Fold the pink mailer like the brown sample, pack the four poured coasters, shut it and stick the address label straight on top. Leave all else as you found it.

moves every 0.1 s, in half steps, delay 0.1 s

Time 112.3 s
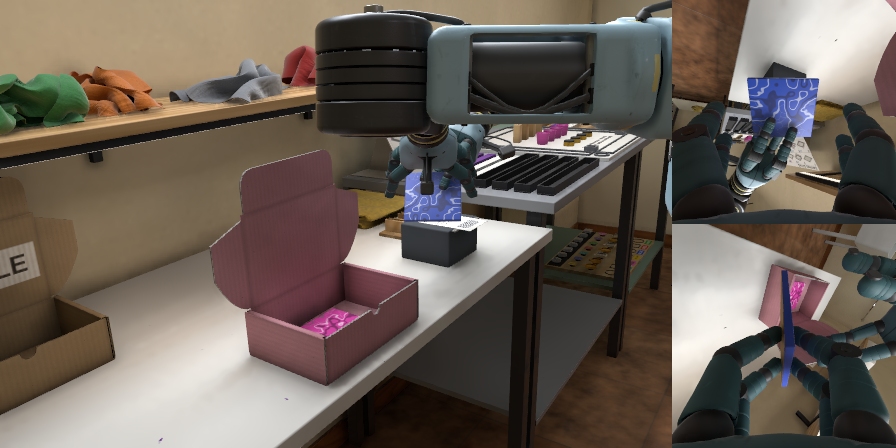C518 R540562501442560445488427432001t519493631i519510631m481509631r481492631e648514535 L536557483514571570402500519112t518565631i519435631m481435631r481565631e508508372

hold
L505520520
L510540540
L514550549499500502500
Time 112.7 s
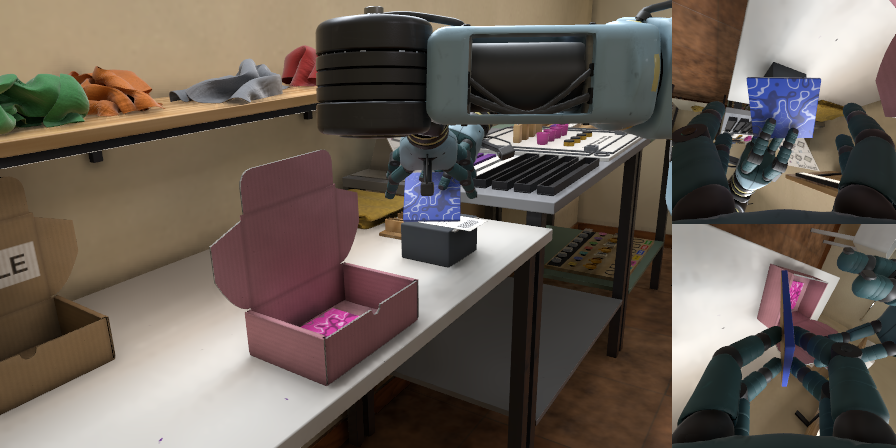C518 R540562501441560445489427433001t519493631i519510631m481509631r481492631e648514535 L536558485514571569402500519112t518565631i519435631m481435631r481565631e508509372

L512548547
L511538536
L509528527
L506516516
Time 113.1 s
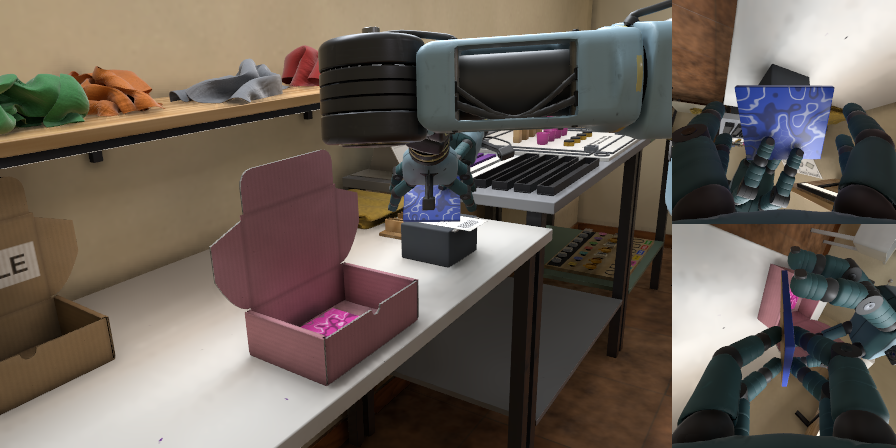C518 R540562501441560445489427433001t519493631i519510631m481509631r481492631e648514535 L537566492514571569402500519112t518565631i519435631m481435631r481565631e508512381

hold
hold
Lt500495500i500505500m500504500r500495500
hold
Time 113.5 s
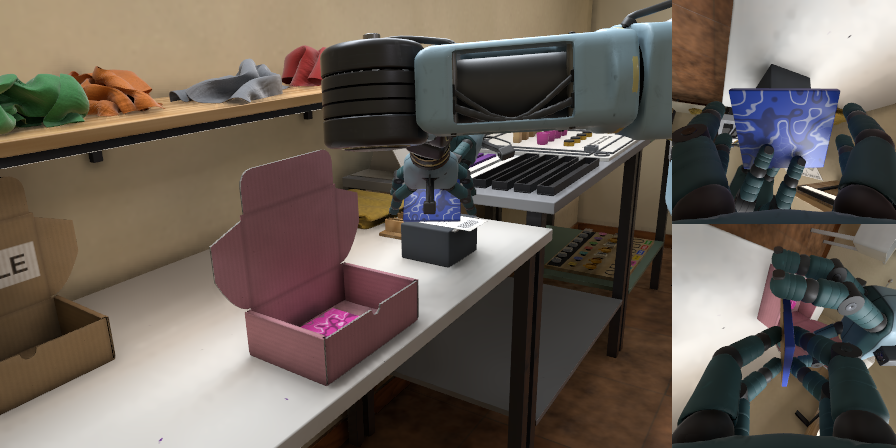C518 R540562501441560445489427433001t519493631i519510631m481509631r481492631e648514535 L538567494513571569402500519112t518565631i519435631m481435631r481565631e508513384

Lr500495500
Lt500496500i500504500m500504500r500495500
Lt500496500i500504500r500495500
Lt500496500i500504500m500504500r500495500
Lt500496500i500504500r500495500
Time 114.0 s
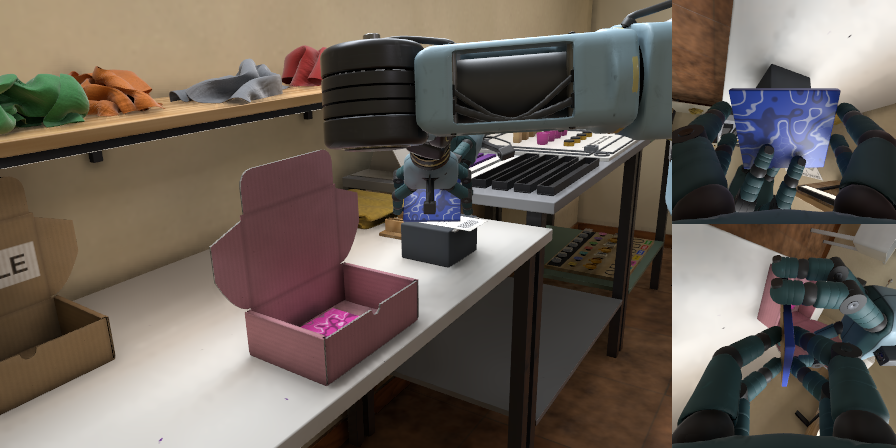C518 R540562501441560445489427433001t519493631i519510631m481509631r481492631e648514535 L538567494513571569402500519099t518558631i519442631m481441632r481557631e508513384

Lt500496500i500504500m500503500r500501500
Lt500496500i500504500m500503500r500501500
Lt500501500i500499500m500503499
Lm500503499
Lt500499500i500501500m500499500r500498500
Lt500492501i500511501m500507502r500490502
Lt500486501i500519501m500517502r500481502
Lt500484501i500523501m500522501r500477501
